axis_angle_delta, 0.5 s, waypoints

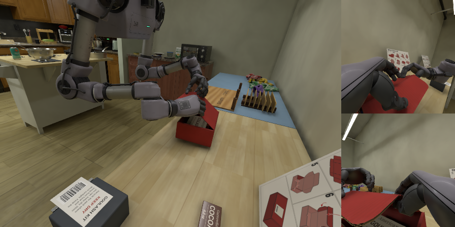R 387 -101 983, 29 80 -53, 81 9 58, 3, tips 12 36 124, 21 52 123, 5 56 124, -12 58 123, -30 58 109. L 346 15 1015, -24 -80 -56, -82 47 -32, 52, tips 14 -11 124, 23 -78 125, 5 -78 125, -14 -78 122, -35 -79 109. Base. Camera 445 -723 1241, -24 87 -44, 95 30 7

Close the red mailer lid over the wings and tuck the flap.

right position: 0.0 -0.1 0.1; rotation: 0.49 0.84 -0.23 0.8; gripper: 0.0; thumb: 1.2 3.9 -2.2; index: -0.1 -0.9 -0.4; middle: 0.0 -0.7 -0.3; ring: 0.0 -0.7 -0.3; little: 0.0 -0.3 -0.1
left position: -0.5 0.2 -1.5; rotation: 0.01 -0.67 0.74 4.0; gripper: 4.9; thumb: 0.1 -0.3 0.0; index: 0.0 0.0 0.1; middle: 0.0 0.1 0.0; ring: 0.0 0.0 0.0; little: 0.0 0.1 0.0
base: 0.0 0.0 0.0
